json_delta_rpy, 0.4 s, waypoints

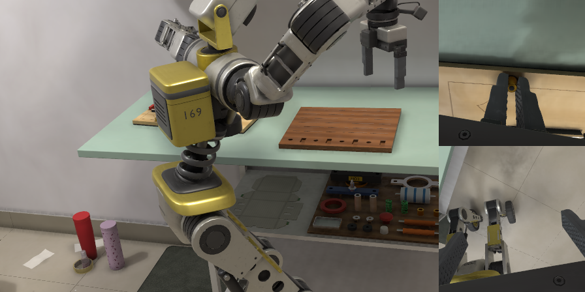R 330 -279 327, 0 0 -100, 0 -100 0, 110. L 194 767 33, 0 0 -100, 56 -83 0, 11. Base. Camera -445 -1434 811, 28 87 -41, 93 -35 -12

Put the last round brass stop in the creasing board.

{"right": {"position": {"x": 0.7, "y": 0.0, "z": -0.3}}, "left": {"position": {"x": 0.0, "y": 0.0, "z": -2.0}, "rotation": {"roll": 0.0, "pitch": 0.1, "yaw": 0.1}, "grip": 0.23}, "base": {"forward": -0.4, "left": 0.0, "turn_left": 0.0}}
